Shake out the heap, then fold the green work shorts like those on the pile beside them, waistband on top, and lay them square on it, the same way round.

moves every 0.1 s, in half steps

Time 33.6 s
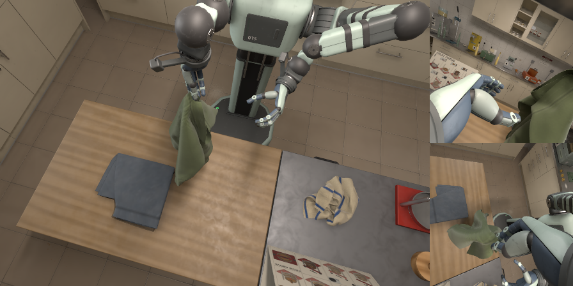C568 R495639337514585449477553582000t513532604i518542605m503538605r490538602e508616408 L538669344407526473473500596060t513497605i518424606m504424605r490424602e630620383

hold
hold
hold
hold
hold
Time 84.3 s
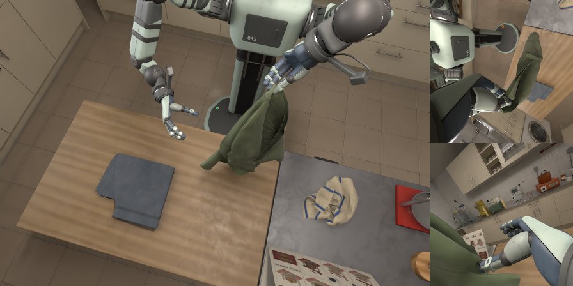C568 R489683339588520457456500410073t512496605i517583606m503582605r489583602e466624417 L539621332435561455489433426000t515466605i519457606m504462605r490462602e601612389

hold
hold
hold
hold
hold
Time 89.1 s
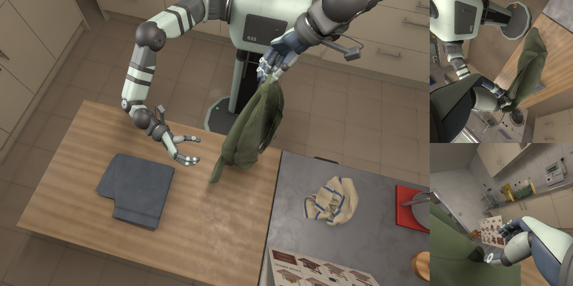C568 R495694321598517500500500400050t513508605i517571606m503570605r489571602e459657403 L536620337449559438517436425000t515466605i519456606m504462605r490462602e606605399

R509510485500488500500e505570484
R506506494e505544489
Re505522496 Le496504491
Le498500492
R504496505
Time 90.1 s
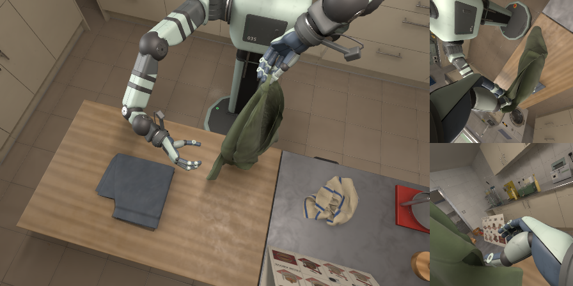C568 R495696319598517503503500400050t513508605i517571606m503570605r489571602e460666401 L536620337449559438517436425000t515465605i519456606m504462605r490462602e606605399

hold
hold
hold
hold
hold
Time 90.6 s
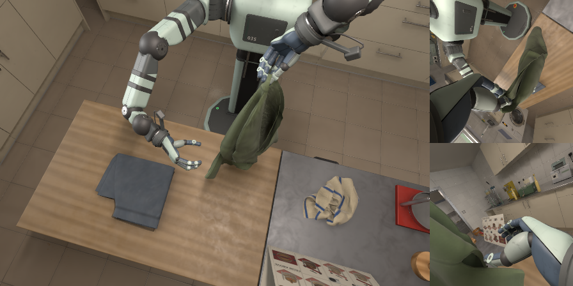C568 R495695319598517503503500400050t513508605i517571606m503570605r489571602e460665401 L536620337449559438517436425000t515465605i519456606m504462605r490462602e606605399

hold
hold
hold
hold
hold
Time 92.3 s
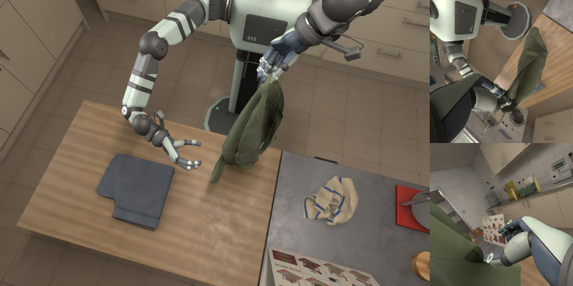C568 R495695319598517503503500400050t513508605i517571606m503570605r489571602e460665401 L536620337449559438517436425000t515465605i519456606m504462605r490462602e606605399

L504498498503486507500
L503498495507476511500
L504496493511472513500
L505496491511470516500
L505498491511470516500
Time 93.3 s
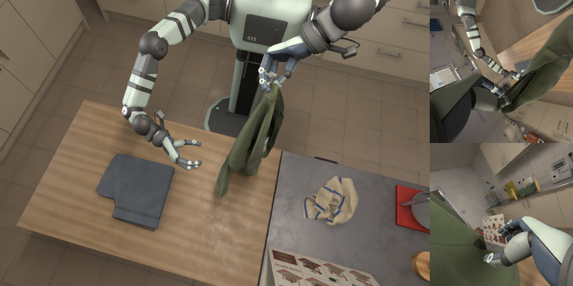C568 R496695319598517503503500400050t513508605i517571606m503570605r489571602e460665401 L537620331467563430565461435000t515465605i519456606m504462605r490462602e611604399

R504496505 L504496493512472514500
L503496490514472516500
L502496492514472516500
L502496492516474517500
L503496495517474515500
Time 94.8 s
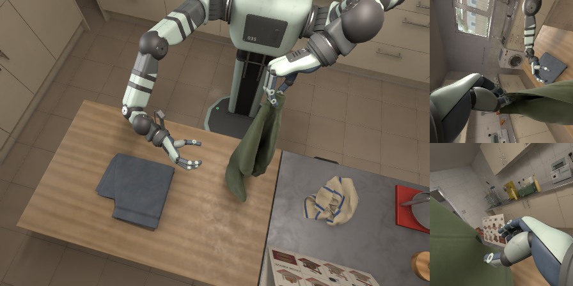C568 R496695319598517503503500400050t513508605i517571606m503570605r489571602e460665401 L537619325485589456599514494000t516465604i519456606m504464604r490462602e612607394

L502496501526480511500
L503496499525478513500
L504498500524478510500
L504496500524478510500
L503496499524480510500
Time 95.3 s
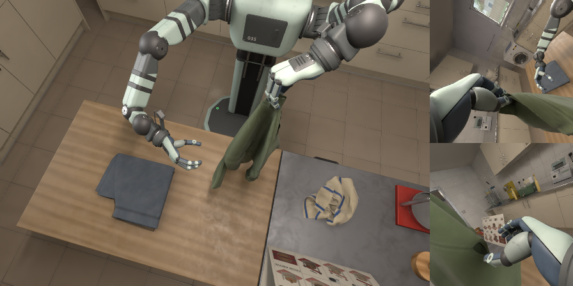C568 R496695319598517503503500400050t513508605i517571606m503570605r489571602e460665401 L537619325483595475596522519000t516465604i518456606m504464604r490462602e610609392

L503498499526480511500
L504498500526478511500
L504498500524478510500e482512484
L504498500524478510500
L504498500524478510500m501510493
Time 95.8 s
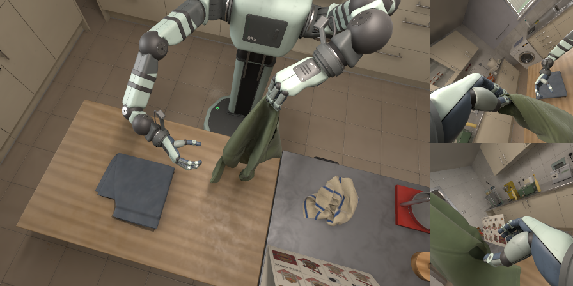C568 R496695319598517503503500400050t513508605i517571606m503570605r489571602e460665401 L537619324476597495587523544000t516464604i518456606m504464604r490462602e607611389

L503498502524480510500
L503500502525480508500
L504500500525478508500i495530482
L504498500527478509500
L506498501526478511500
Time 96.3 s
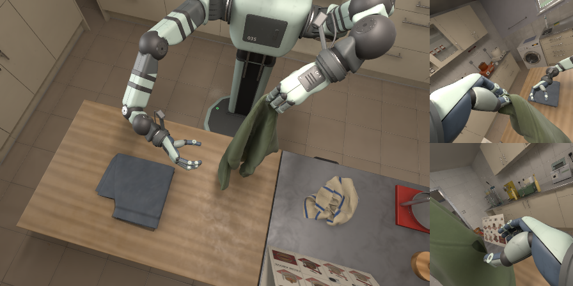C568 R496695319598517503503500400050t513508605i517571606m503570605r489571602e460665401 L537619324467594514574516565000t516464604i519456606m504464604r490462602e604612388

L506500501524478510500
L506500501525478508500
L505500503525478508500
L503500502525478508500
L505500503525478508500t504460471
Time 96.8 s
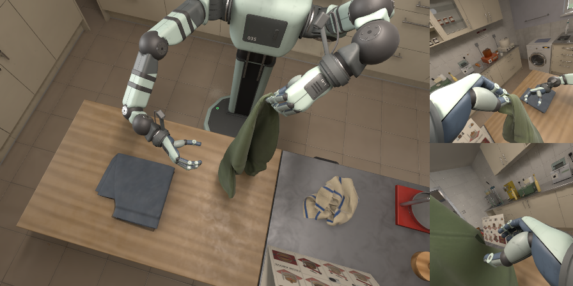C568 R496695319598517503503500400050t513508605i517571606m503570605r489571602e460665401 L537619324456585528557503582000t516464604i519456606m504464604r490462602e602613386

L505500503525478508500
L505500503525478508500
L505502503525478508500
L507502504524478507500
L507502504524478507500
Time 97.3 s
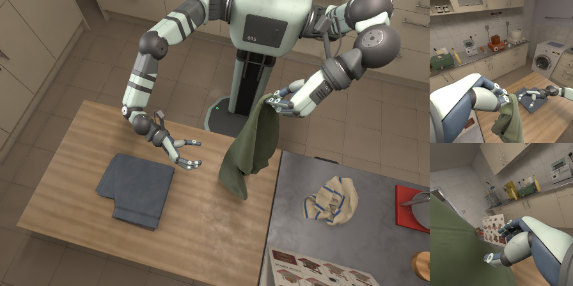C568 R496695319598517503503500400050t513508605i517571606m503570605r489571602e460665401 L537619323443574536539485591000t516464604i519456606m504465604r490462602e600614386

L504500505525478508500
L504500505525478508500
L506502506525478508500
L506502506525478508500
L507502504525478506500
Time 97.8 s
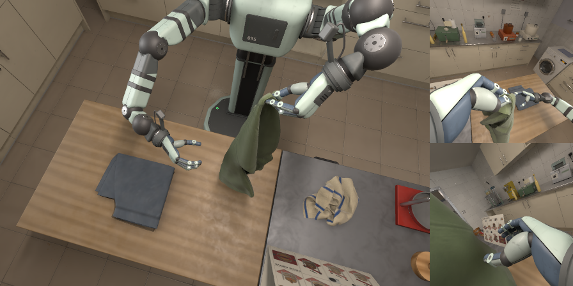C568 R496695319598517503503500400050t513508605i517571606m503570605r489571602e460665401 L537619324430560539521465591000t516464604i519455606m504465604r490462602e599615385

L506502506526478504500
L504502509526478507500
L505500510526478507500
L506502509527478505500
L506502509526478504500
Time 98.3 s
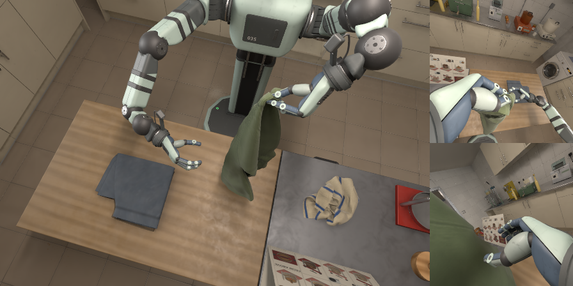C568 R496695319598517503503500400050t513508605i517571606m503570605r489571602e460665401 L537619324420547537505443582000t517464604i519455606m504465604r490462602e596615385

L505502510527478502500
L505500510527478502500
L505500510527480502500
L505500510527480502500
L504502512527478502500
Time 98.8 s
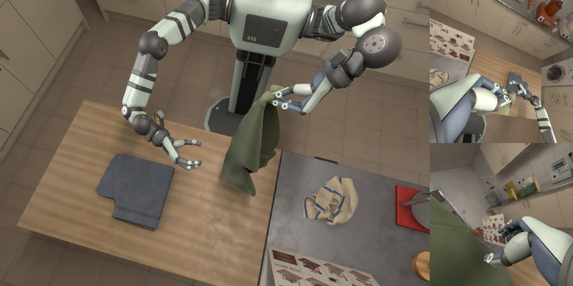C568 R496695319598517503503500400050t513508605i517571606m503570605r489571602e460665401 L538619325412537530490424564000t517464604i519455606m504465604r490462602e594615386

L504500512526478499500
L504500512527478498500
L503500514526478499500
L505502515526478499500
L506500513525478497500
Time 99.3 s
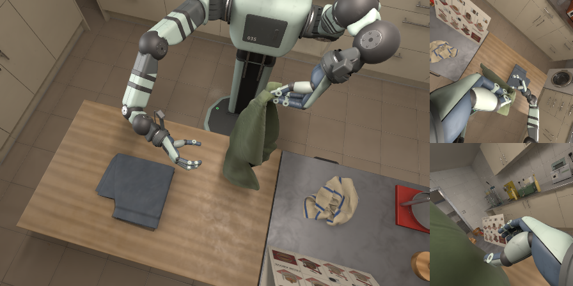C568 R496695319598517503503500400050t513508605i517571606m503570605r489571602e460665401 L538620327407531519478411539000t517464604i519455606m504465604r490462602e593614388

L505500508515486498500
L504500505
L504500505
hold
hold
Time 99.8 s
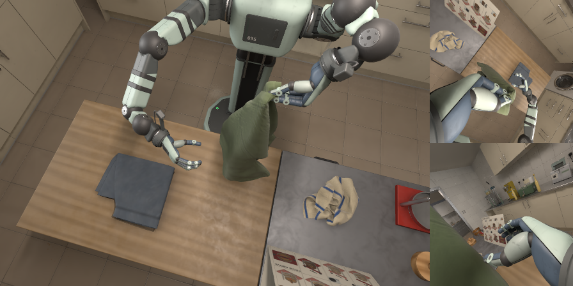C568 R496695319598517503503500400050t513508605i517571606m503570605r489571602e460665401 L538620328406532516475409532000t517464604i519455606m504465604r490462602e592614388

hold
hold
hold
hold
hold
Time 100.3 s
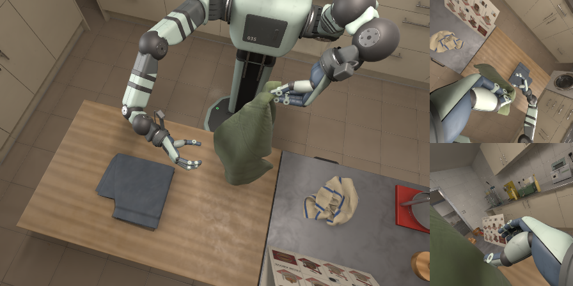C568 R496695319598517503503500400050t513508605i517571606m503570605r489571602e460665401 L538620328406532516475409532000t517463604i519455606m504465604r490462602e592614388

hold
hold
hold
hold
hold
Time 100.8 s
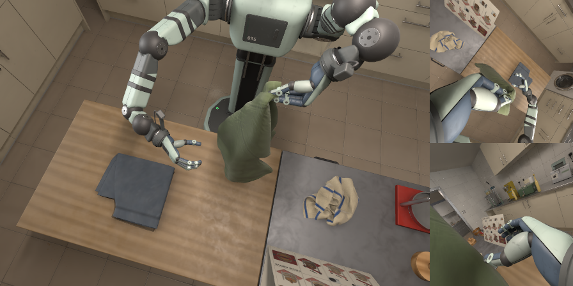C568 R496695319598517503503500400050t513508605i517571606m503570605r489571602e460665401 L538620328406532516475409532000t517463604i519455606m504465604r490462602e592614388

hold
hold
hold
hold
hold
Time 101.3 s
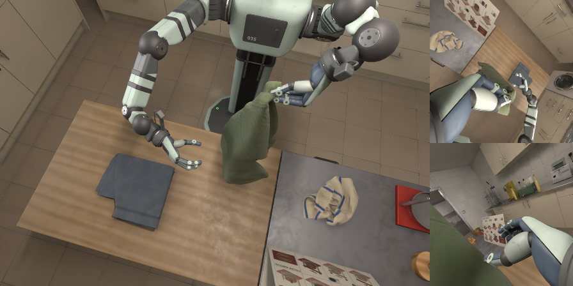C568 R496695319598517503503500400050t513508605i517571606m503570605r489571602e460665401 L538620328406532516475409532000t517463604i519455606m504465604r490462602e592614388

hold
hold
hold
hold
hold
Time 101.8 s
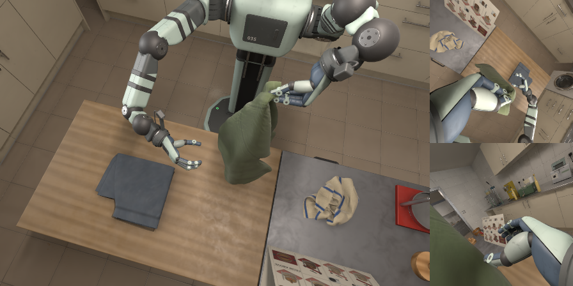C568 R496695319598517503503500400050t513508605i517571606m503570605r489571602e460665401 L538620328406532516475409532000t517463604i519455606m504465604r490462602e592614388

hold
hold
hold
hold
hold
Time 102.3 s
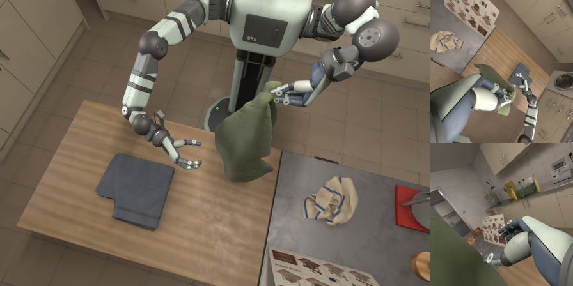C568 R496695319598517503503500400050t513508605i517571606m503570605r489571602e460665401 L538620328406532516475409532000t517463604i519455606m504465604r490462602e592614388

hold
hold
hold
hold
hold
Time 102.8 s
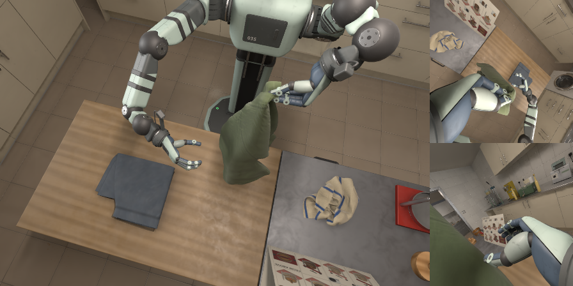C568 R496695319598517503503500400050t513508605i517571606m503570605r489571602e460665401 L538620328406532516475409532000t517463604i519455606m504465604r490462602e592614388

hold
hold
hold
hold
hold
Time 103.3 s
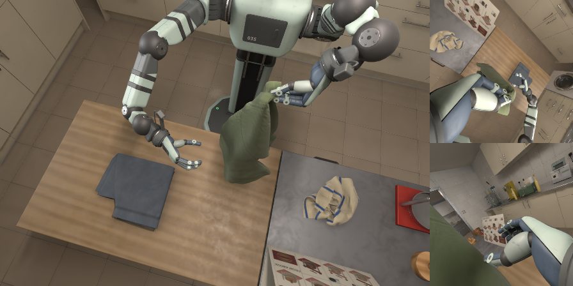C568 R496695319598517503503500400050t513508605i517571606m503570605r489571602e460665401 L538620328406532516475409532000t517463604i519455606m504465604r490462602e592614388

hold
hold
hold
hold
hold
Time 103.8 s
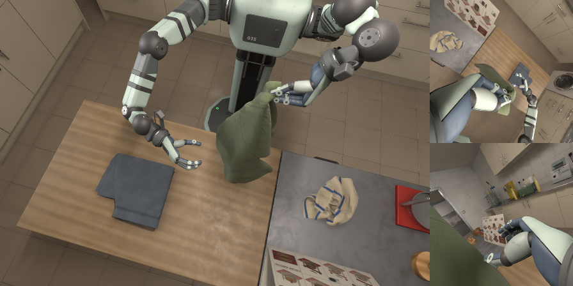C568 R496695319598517503503500400050t513508605i517571606m503570605r489571602e460665401 L538620328406532516475409532000t517463604i519455606m504465604r490462602e592614388

hold
hold
L506498509510490499500
L506498513518482497500
L506498518523478497500
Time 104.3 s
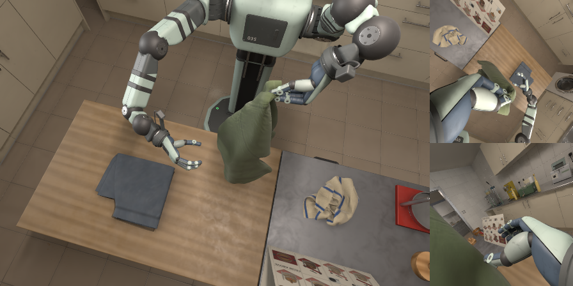C568 R496695319598517503503500400050t513508605i517571606m503570605r489571602e460665401 L538620328406532511471407524000t517463604i519455606m504465604r490462602e591614389

L506498518523478497500
L507498516524478496500e498498503
L505498515524478496500e502496504
L508496514523478497500e502498504
L508496514521478496500e502500501
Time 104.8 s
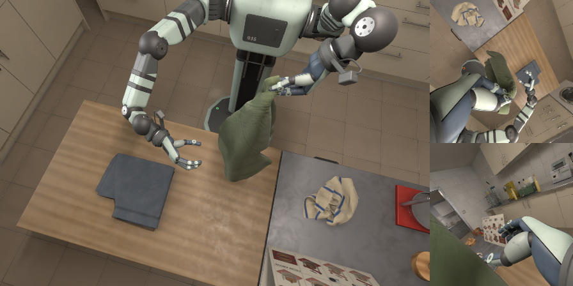C568 R496695319598517503503500400050t513508605i517571606m503570605r489571602e460665401 L539619331406535499465406496000t517463604i519455606m504465604r490462602e591612391

L507496516521478496500e502500501
L505498515523478497500e500500500
L505498515524478496500e499500497
L506498513522478495500e499502497
L506498513521478496500e499504497
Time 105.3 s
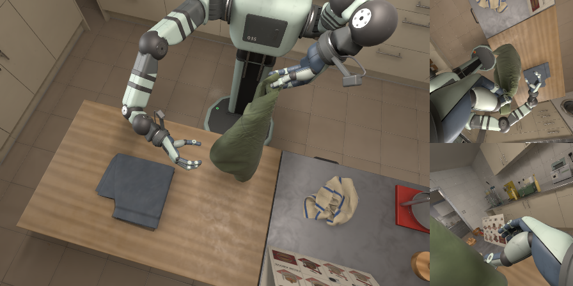C568 R496695319598517503503500400050t513508605i517571606m503570605r489571602e460665401 L539619334410542486465413467000t517463604i519455606m504465604r490462602e592611393

L505496515523478497500e499504495
L505496515523478497500e499504495
L507496516523478497500e497506493
L505496515521478496500e497506493
L505496515522478495500e498506492
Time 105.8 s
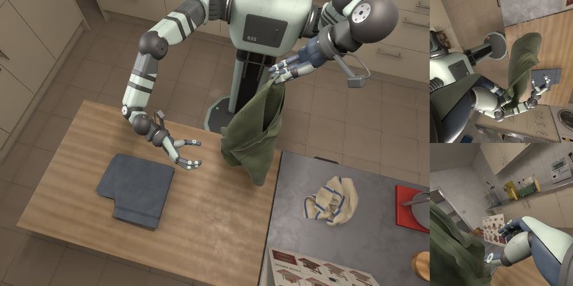C568 R496695319598517503503500400050t513508605i517571606m503570605r489571602e460665401 L540619337415548478470423444000t518463604i519454607m504467602r490462602e593610393

L506496513523478497500e499508490
L506498513523478497500e499508490
L505498515522478495500e498508492
L503498514521478496500e496508491
L504498509513486498500e496508491
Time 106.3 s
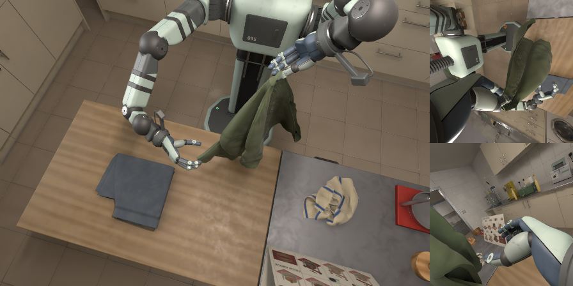C568 R496695319598517503503500400050t513508605i517571606m503570605r489571602e460665401 L541618339423557472481438424000t518463604i519454607m504467602r490462602e593611392

hold
hold
hold
hold
L506500506
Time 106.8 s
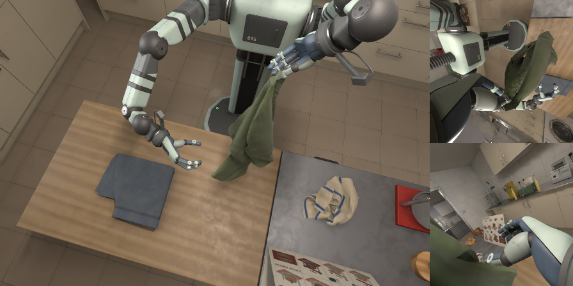C568 R496695319598517503503500400050t513508605i517571606m503570605r489571602e460665401 L541618339424558471483439423000t518463604i519454607m504468602r490462602e593611392

hold
hold
L504500505
hold
hold
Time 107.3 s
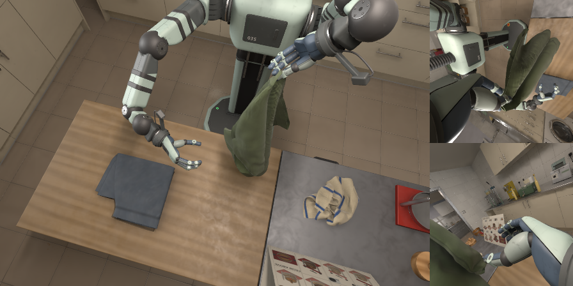C568 R496695319598517503503500400050t513508605i517571606m503570605r489571602e460665401 L541618339424558471482439423000t518463604i519454607m504468602r490462602e593611392

hold
hold
hold
hold
hold
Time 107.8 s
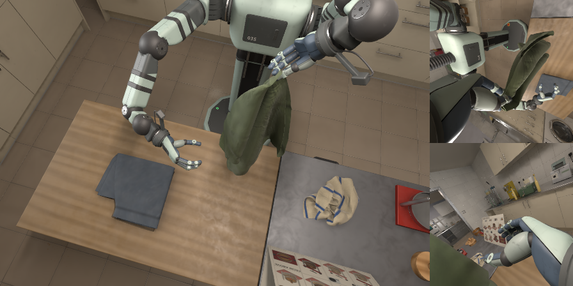C568 R496695319598517503503500400050t513508605i517571606m503570605r489571602e460665401 L541618339424558472482439423000t518463604i519454607m504468602r490462602e593611392

hold
hold
hold
hold
hold
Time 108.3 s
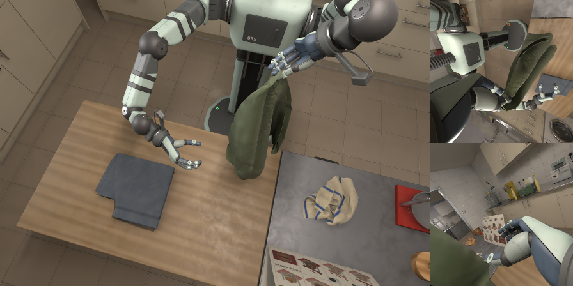C568 R496695319598517503503500400050t513508605i517571606m503570605r489571602e460665401 L541618339424558472482439423000t518463604i519454607m504468602r490462602e593611392

hold
hold
hold
hold
hold
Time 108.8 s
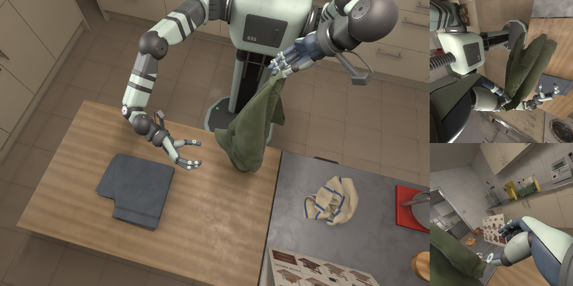C568 R496695319598517503503500400050t513508605i517571606m503570605r489571602e460665401 L541618339424558471482439423000t518463604i519454607m504468602r490462602e593611392

hold
hold
hold
hold
hold
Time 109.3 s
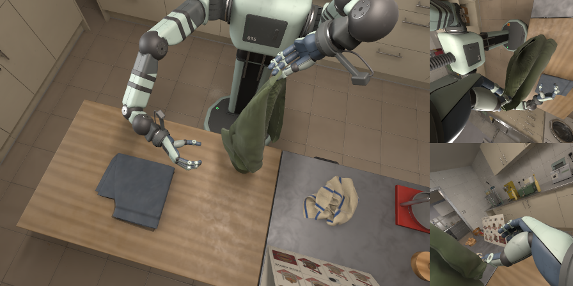C568 R496695319598517503503500400050t513508605i517571606m503570605r489571602e460665401 L541618339424558471482439423000t518463604i519454607m504468602r490462602e593611392

hold
hold
hold
hold
hold
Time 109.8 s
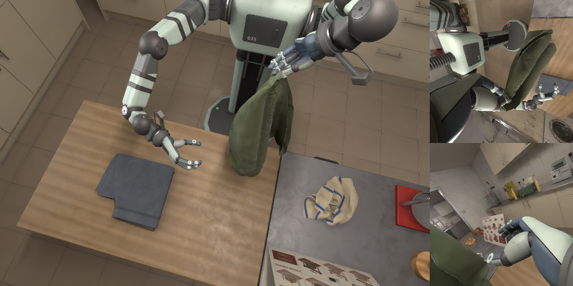C568 R496695319598517503503500400050t513508605i517571606m503570605r489571602e460665401 L541618339424558472482439423000t518463604i519454607m504468602r490462602e593611392

hold
hold
hold
hold
hold
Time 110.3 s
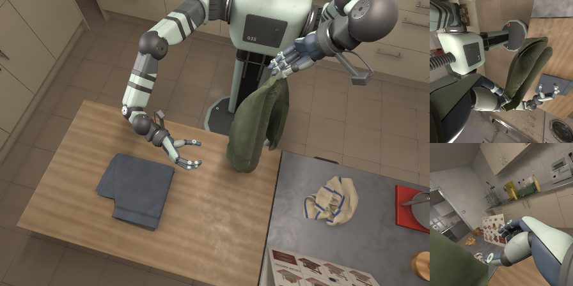C568 R496695319598517503503500400050t513508605i517571606m503570605r489571602e460665401 L541618339424558472482439423000t518463604i519454607m504468602r490462602e593611392

hold
hold
hold
hold
hold
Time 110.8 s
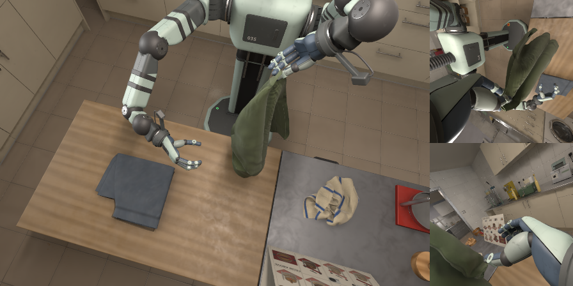C568 R496695319598517503503500400050t513508605i517571606m503570605r489571602e460665401 L541618339424558472482439423000t518463604i519454607m504468602r490462602e593611392

hold
hold
hold
hold
hold
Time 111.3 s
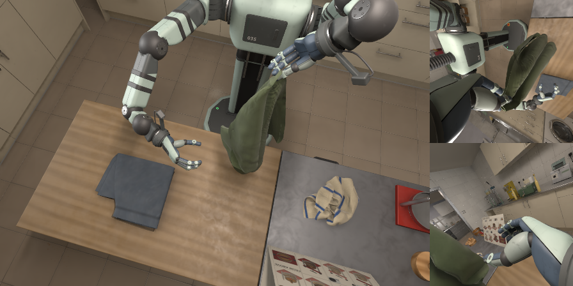C568 R496695319598517503503500400050t513508605i517571606m503570605r489571602e460665401 L541618339424558472482439423000t518463604i519454607m504468602r490462602e593611392

hold
hold
hold
hold
hold
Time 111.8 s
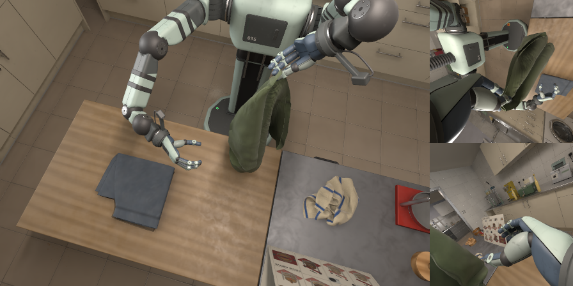C568 R496695319598517503503500400050t513508605i517571606m503570605r489571602e460665401 L541618339424558472482439423000t518463604i519454607m504468602r490462602e593611392

hold
hold
hold
hold
hold
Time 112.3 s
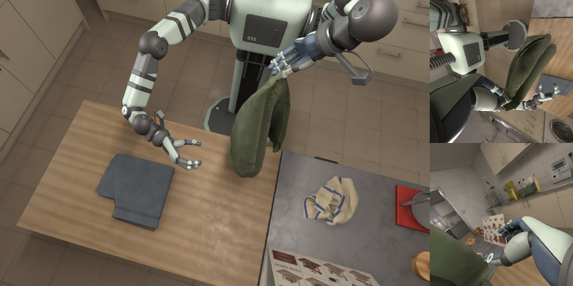C568 R496695319598517503503500400050t513508605i517571606m503570605r489571602e460665401 L541618339424558472482439423000t518463604i519454607m504468602r490462602e593611392

hold
hold
hold
hold
hold
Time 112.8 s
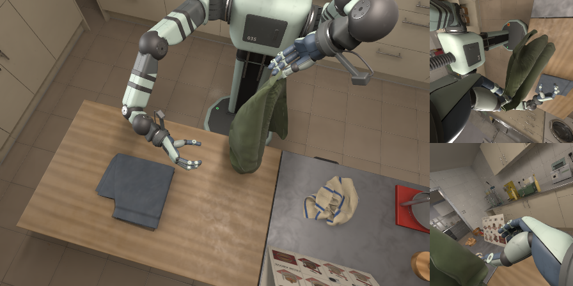C568 R496695319598517503503500400050t513508605i517571606m503570605r489571602e460665401 L541618339424558472482439423000t518463604i519454607m504468602r490462602e593611392

hold
hold
hold
hold
hold
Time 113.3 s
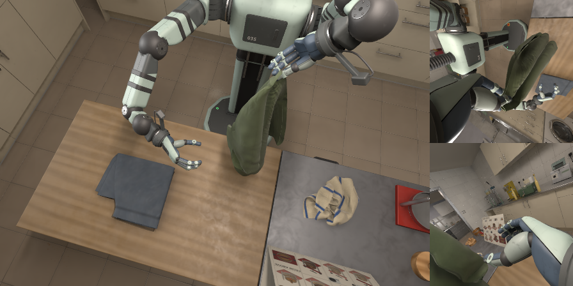C568 R496695319598517503503500400050t513508605i517571606m503570605r489571602e460665401 L541618339424558472482439423000t518463604i519454607m504468602r490462602e593611392

hold
hold
hold
hold
hold
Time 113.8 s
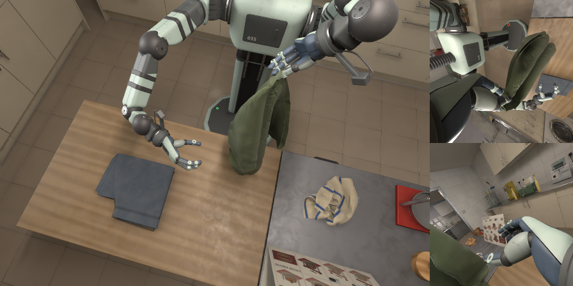C568 R496695319598517503503500400050t513508605i517571606m503570605r489571602e460665401 L541618339424558472482439423000t518463604i519454607m504468602r490462602e593611392

hold
hold
hold
hold
hold
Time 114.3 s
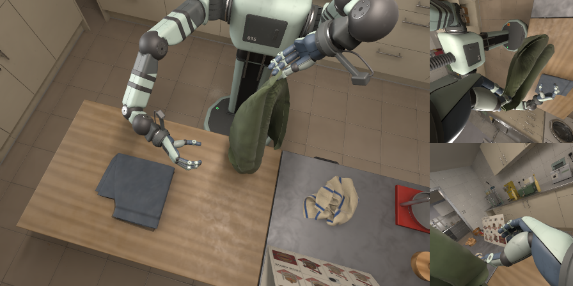C568 R496695319598517503503500400050t513508605i517571606m503570605r489571602e460665401 L541618339424558472482439423000t518463604i519454607m504468602r490462602e593611392

hold
hold
hold
hold
hold
